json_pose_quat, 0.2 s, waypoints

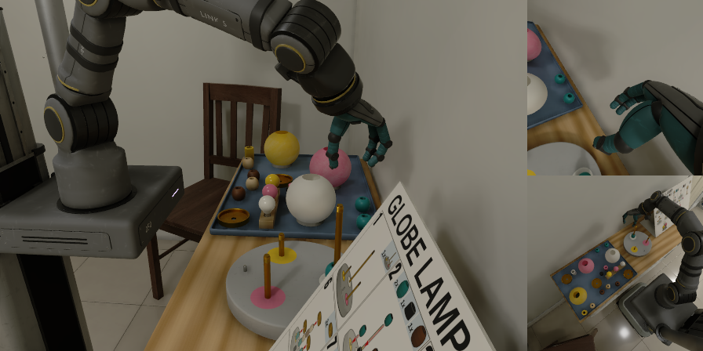R 543 -94 209, -10 21 -97, 90 43 0, 47, tips 13 9 104, 18 69 105, 4 69 105. Base. Camera 479 -659 410, -12 92 -38, 99 12 -3
{"arm": {"position": [0.543, -0.094, 0.209], "rotation": [0.099, -0.531, -0.840, -0.062], "gripper": 0.047, "thumb": [0.013, 0.009, 0.104], "index": [0.018, 0.069, 0.105], "middle": [0.004, 0.069, 0.105]}, "base": [0.000, 0.000, 0.000]}

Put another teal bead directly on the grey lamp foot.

{"arm": {"position": [0.555, -0.055, 0.192], "rotation": [0.073, -0.457, -0.886, -0.040], "middle": [0.004, 0.070, 0.105]}}
